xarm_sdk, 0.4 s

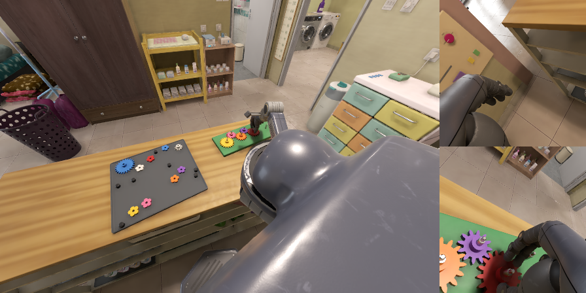R 353 -691 852, 0 0 -100, 73 -68 0, 29, tips 15 25 125, 24 69 126, 7 69 125, -10 41 64, -21 39 57. L 331 409 875, 0 0 -100, -87 -50 0, 96, tips 15 12 123, 21 -106 124, 4 -106 125, -13 -107 122, -28 -104 102. Base. Head -50 48. Camera 83 -62 1420, 43 -51 -74, -76 -65 0
right.set_servo_cartesian([353.0, -691.4, 851.8, 179.7, 0.0, 46.9])
right.set_gripper_position(255)
right.move_thumb(15.0, 25.1, 124.5)
right.move_index(23.8, 68.8, 125.5)
right.move_middle(6.5, 69.0, 125.0)
right.move_ring(-9.9, 41.3, 64.4)
right.move_little(-21.1, 39.1, 57.5)
left.set_servo_cartesian([331.4, 409.5, 875.4, 180.0, 0.3, -59.9])
left.set_gripper_position(850)
left.move_thumb(15.1, 12.0, 123.1)
left.move_index(21.1, -105.7, 124.2)
left.move_middle(4.0, -106.2, 125.3)
left.move_ring(-12.5, -106.9, 121.5)
left.move_little(-28.1, -104.4, 102.2)
base.move(0.0, 0.0, 0.0)
head.move(-49.6, 47.8)

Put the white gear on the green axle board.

right.set_servo_cartesian([371.0, -664.2, 905.3, 179.7, 0.0, 48.4])
right.set_gripper_position(294)
right.move_thumb(15.1, 22.6, 124.5)
right.move_index(23.8, 70.8, 125.5)
right.move_middle(6.5, 70.9, 125.0)
right.move_ring(-9.9, 40.3, 65.5)
right.move_little(-21.2, 39.1, 59.3)
left.set_servo_cartesian([331.4, 409.3, 875.5, 180.0, 0.3, -59.9])
base.move(0.0, 0.1, 0.0)
